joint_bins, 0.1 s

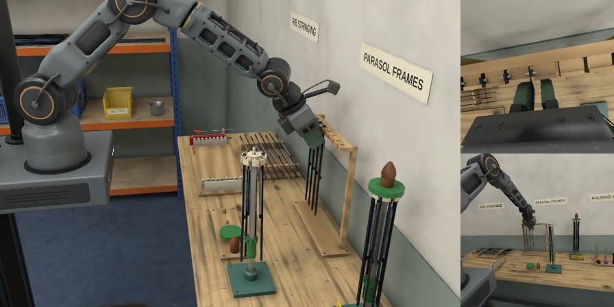R joints 13 40 85 16 22 155, 676 -125 245, 56 -3 -83, -3 -100 1, 14. Torso joints 523. Camera 296 -1070 654, 17 90 -41, 98 -18 0

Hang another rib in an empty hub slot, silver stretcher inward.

128 128 128 128 128 128 37 128
